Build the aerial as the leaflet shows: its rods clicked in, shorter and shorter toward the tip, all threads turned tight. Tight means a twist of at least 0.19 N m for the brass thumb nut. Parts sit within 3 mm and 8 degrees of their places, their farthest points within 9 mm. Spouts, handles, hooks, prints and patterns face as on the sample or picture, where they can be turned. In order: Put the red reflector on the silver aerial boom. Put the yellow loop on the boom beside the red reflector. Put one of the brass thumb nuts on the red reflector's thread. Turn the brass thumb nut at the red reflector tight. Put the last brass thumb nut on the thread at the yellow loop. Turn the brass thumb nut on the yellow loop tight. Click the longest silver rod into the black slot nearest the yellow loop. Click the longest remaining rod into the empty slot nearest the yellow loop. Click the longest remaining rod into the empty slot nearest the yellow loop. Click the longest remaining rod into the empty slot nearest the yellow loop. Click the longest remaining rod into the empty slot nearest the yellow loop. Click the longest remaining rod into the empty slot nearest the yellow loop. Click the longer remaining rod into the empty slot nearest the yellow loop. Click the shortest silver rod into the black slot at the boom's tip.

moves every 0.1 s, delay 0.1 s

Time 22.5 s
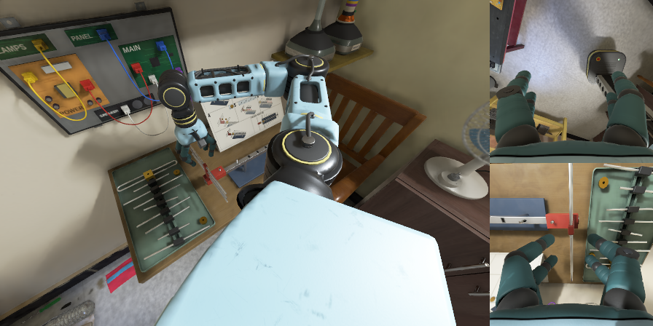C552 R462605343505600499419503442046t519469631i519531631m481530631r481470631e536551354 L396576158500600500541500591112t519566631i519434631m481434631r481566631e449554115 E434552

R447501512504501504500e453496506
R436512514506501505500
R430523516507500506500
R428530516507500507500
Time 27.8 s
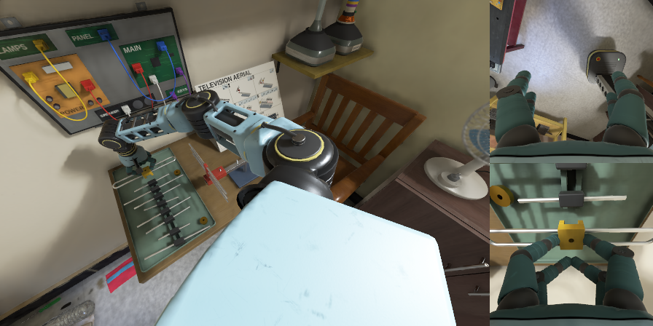C552 R397640356487597519418501442028t519478630i519523631m481506626r481493626e477565340 L396576158500600500541500591112t519566631i519434631m481434631r481566631e450554115 E434552

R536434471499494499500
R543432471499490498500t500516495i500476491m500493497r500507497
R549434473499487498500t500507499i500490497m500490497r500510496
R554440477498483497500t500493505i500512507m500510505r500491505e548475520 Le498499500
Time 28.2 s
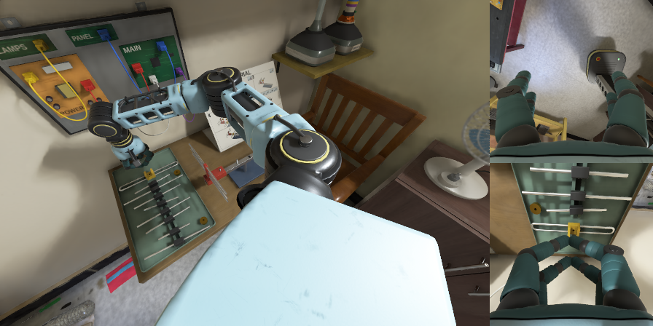C552 R408619348486597518423501436000t519491626i519503624m481506626r481494626e489556349 L396576158500600500541500591112t519566631i519434631m481434631r481566631e450554115 E434552

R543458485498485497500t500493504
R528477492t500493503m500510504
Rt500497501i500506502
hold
